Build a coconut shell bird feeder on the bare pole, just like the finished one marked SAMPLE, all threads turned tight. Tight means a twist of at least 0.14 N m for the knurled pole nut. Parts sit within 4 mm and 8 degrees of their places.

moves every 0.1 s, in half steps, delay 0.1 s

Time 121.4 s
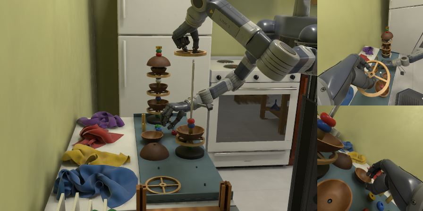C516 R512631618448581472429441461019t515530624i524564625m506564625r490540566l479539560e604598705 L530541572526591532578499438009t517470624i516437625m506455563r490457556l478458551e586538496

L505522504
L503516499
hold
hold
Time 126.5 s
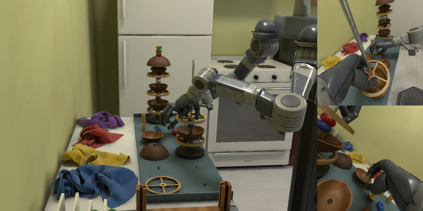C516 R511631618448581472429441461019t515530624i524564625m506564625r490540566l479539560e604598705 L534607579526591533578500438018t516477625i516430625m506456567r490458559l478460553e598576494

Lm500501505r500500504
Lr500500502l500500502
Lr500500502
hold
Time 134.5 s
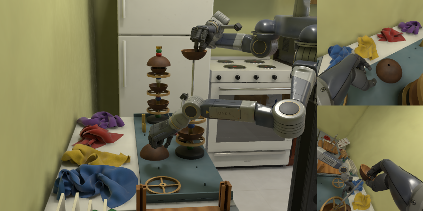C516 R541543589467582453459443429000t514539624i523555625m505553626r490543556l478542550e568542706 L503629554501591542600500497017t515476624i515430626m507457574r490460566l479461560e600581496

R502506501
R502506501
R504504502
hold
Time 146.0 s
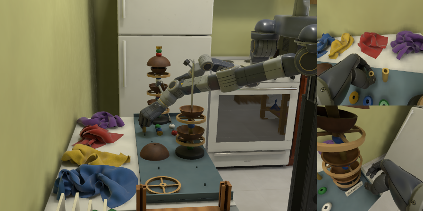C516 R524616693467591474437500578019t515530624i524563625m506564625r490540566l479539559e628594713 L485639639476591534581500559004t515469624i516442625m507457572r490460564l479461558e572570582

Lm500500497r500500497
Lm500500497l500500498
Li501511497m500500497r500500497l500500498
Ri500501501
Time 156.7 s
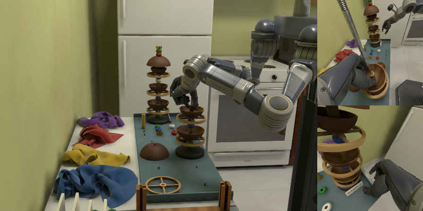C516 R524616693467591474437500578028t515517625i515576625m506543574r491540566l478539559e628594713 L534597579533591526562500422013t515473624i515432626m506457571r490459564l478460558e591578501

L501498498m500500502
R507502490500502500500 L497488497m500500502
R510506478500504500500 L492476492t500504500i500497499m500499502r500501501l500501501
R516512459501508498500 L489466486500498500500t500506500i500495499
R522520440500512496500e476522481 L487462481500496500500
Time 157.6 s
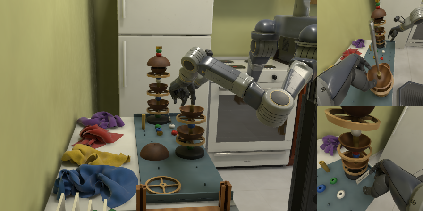C516 R529623676467592478447501585028t515517625i515576625m506543574r491540566l478539559e622601706 L529589573530591529569500428022t515479624i515428625m506456574r490460566l478461560e590574499

R485538426501506503500 L486520452499464502500
R481534439501504503500 L486522452500462500500
R482526461 L488524453498462499500
R490520483499502502500 L488526453498464499500e537512486
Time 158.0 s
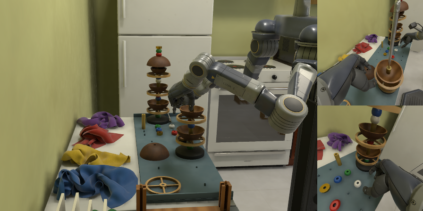C516 R525631659463591480451500587028t515517625i515576625m506543574r491540566l478539559e614608696 L526594563521591536586500449022t515479624i515427625m506456574r490460566l478461560e599578495

R497510497 L488526453498464499500e536512488
R501502498 L489528451498464499500e535516491
L487530450500462500500e533518495
L487532450500462500500
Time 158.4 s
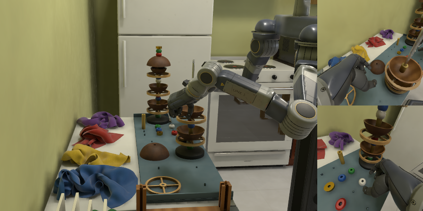C516 R524634657463591480452500588028t515517625i515576625m506543574r491540566l478539559e612609694 L522600552511591540597499475022t515479624i515427625m506456574r490460566l478461560e607581492

L488532449498464499500
L490534449498464499500
L490534449500462500500
L490532448500462500500
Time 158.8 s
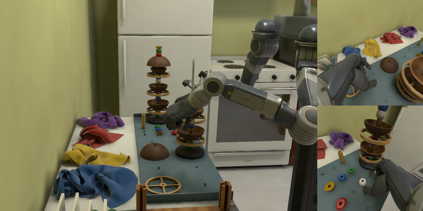C516 R524634657463591480452500588028t515517625i515576625m506543574r491540566l478539559e612609694 L518607541501591541600498503022t515479624i515427625m506456574r490460566l478461560e614586492

L490532448500464500500e520518504
L490532448499464502500e517516505
L490532449499462502500
L491532450500462500500
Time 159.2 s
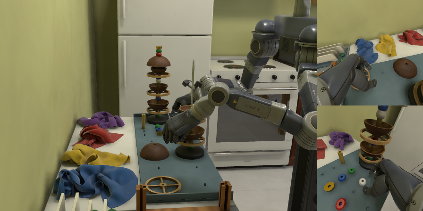C516 R524634657463591480452500588028t515517625i515576625m506543574r491540566l478539559e612609694 L515614530489591540595498530022t515479624i515427625m506456574r490460566l478461560e619590493

L491530452500464500500
L491530452499464502500
L491534452499462502500
L491536452497464501500
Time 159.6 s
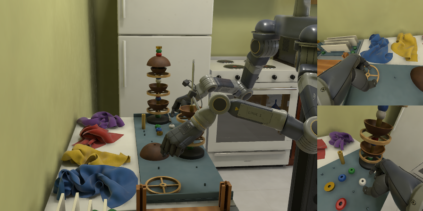C516 R524634657463591480452500588028t515517625i515576625m506543574r491540566l478539559e612609694 L512621518478591536583498556022t515479624i515427625m506456574r490460566l478461560e621595497

L490540458497466501500e495514517
L491542465499470502500e495514517
L492538479499480502500e494512515
L495528491499490502500
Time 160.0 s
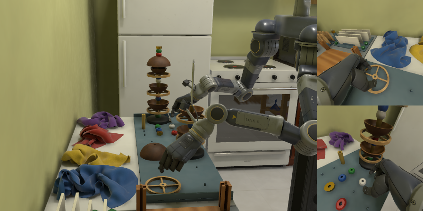C516 R524634657463591480452500588028t515517625i515576625m506543574r491540566l478539559e612609694 L510630509469591529566499575022t515479624i515427625m506456574r490460566l478461560e621599501

L498514499
hold
hold
hold
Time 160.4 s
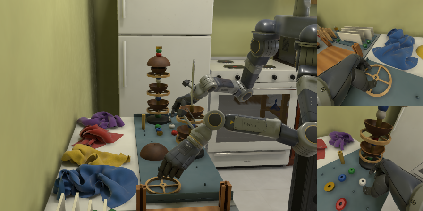C516 R524634657463591480452500588028t515517625i515576625m506543574r491540566l478539559e612609694 L508634507467590527563500578022t515479624i515427625m506456574r490460566l478461560e620600503

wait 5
R500500504
hold
hold
hold
R498510499
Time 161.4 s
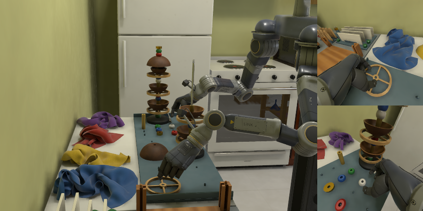C516 R523634657463591480452500588028t515517625i515576625m506543574r491540566l478539559e612609694 L508634507467590527563500578022t515479624i515427625m506456574r490460566l478461560e620600503

R495522498
R489534495
R486538492e492502494
R488534493
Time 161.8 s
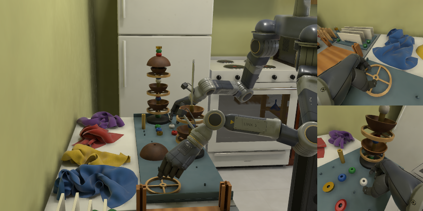C516 R522638657463591480452500588028t515517625i515576625m506543574r491540566l478539559e612609693 L508634507467590527563500578022t515479624i515427625m506456574r490460566l478461560e620600503

R491524496
R496512498
hold
hold
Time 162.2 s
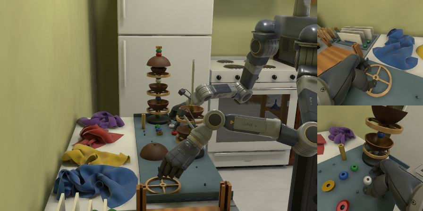C516 R519644655463591480452500588028t515517625i515576625m506543574r491540566l478539559e611610692 L508634507467590527563500578022t515479624i515427625m506456574r490460566l478461560e620600503

Rt500505500i500496500
R502500501t500506500i500495500
hold
Rt500505500i500495500
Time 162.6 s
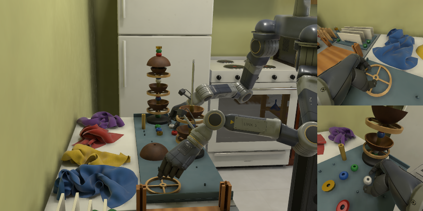C516 R519644655463591480452500588022t515521625i515573625m506543574r491540566l478539559e611610692 L508634507467590527563500578022t515479624i515427625m506456574r490460566l478461560e620600503

Rt500505500i500495500
Rt500505500
Rt500505500i500495500
Rt500505500i500495500
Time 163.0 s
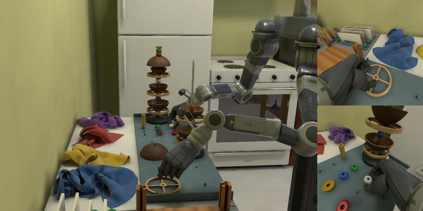C516 R519644655463591480452500588014t515526625i515568625m506543574r491540566l478539559e611610692 L508634507467590527563500578022t515479624i515427625m506456574r490460566l478461560e620600503

Rt500500499i500495500
Rt500504499i500497499
Rt501510497i501492497m500500498r499501498l501501499
Rt501516496i501488496m500500497r500500497l501501497
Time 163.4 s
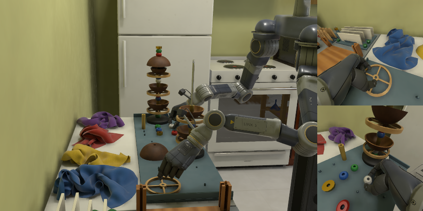C516 R519644655463591480452500588013t515527625i515565625m506543574r491540566l478539559e611610692 L508634507467590527563500578022t515479624i515427625m506456574r490460566l478461560e620600503

Rt501516496i502487496m500500497
Rm500500497r500500497l501500497
Rm500500497r500500497l500500498
Rm500500497l500500498
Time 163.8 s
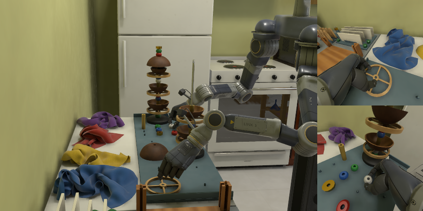C516 R519644655463591480452500588011t515528624i515565625m506544571r490540562l479540556e611610692 L508634507467590527563500578022t515479624i515427625m506456574r490460566l478461560e620600503

Rm500500497r500500497l500500498
R502496501
R502486501m500500497r500501497l500501498
R502472501
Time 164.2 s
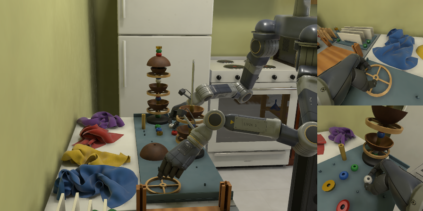C516 R519644655463591480452500588011t515528624i516565625m506544567r491540559l479540554e611610692 L508634507467590527563500578022t515479624i515427625m506456574r490460566l478461560e620600503

R502450496500496500500m500500497l500501498
R502430486500490500500r499501498e468486512
R504418471500482500500e458478516
R504412456498474499500m500501498r499501499l500501499e450476513
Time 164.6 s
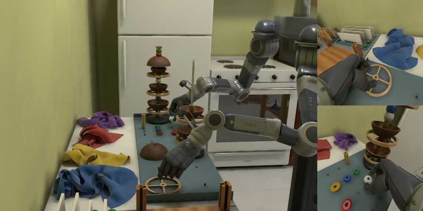C516 R520631653464591478448500585011t515529624i516565625m506544564r490541557l478541552e608608693 L508634507467590527563500578022t515479624i515427625m506456574r490460566l478461560e620600503

R506414448498468499500e446474509
R506420442500464500500r500502499e444470508
R507424440500464500500e441468505
R506424442500464500500e441464500
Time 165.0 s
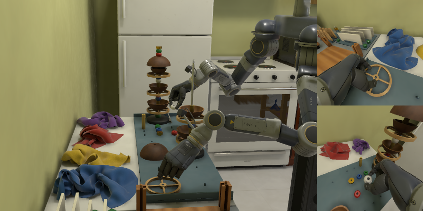C516 R521613641470591470429500570011t515529624i516565625m506545562r490543556l478542551e597603696 L508634507467590527563500578022t515479624i515427625m506456574r490460566l478461560e620600503

R506424442500464500500e438462497
R509424440499464502500e437458494
R511424439500464500500e437456490
R511420439498462499500e437450485
